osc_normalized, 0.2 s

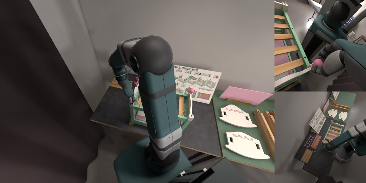R 386 -12 342, -1 -13 -99, -99 15 -1, 20, tips 16 29 125, 21 64 125, 4 64 125. Base. Camera 9 139 895, 57 -29 -77, -45 -89 0

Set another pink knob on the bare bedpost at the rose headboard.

[0.000, 0.000, 0.000, 0.000, 0.000, 0.000, 0.87, -0.006, -0.057, 0.016, 0.002, 0.036, 0.008, -0.003, 0.018, 0.008, 0.000, 0.000, 0.000]
